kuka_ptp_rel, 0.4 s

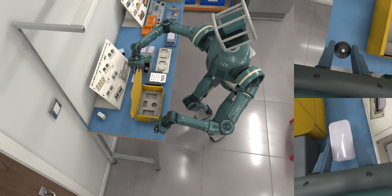R joints 54 69 -53 90 -73 58 -44, 542 -336 81, 43 55 -72, 78 -62 0, 41. L joints 74 27 -67 74 -109 74 2, 628 99 83, 35 -31 -89, -66 -75 0, 32. Torso joints 309. Base. Camera 901 672 1480, -20 -49 -85, -86 50 -8

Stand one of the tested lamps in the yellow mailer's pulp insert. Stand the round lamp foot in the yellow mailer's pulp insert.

R: PTP_REL {A1 -2.73, A2 19.94, A3 2.64, A4 18.75, A5 3.27, A6 -7.23, A7 13.48}
R: GRIP(30.7)
L: PTP_REL {A1 7.90, A2 -10.51, A3 1.31, A4 -24.04, A5 3.20, A6 1.67, A7 -11.70}
L: GRIP(0.4)
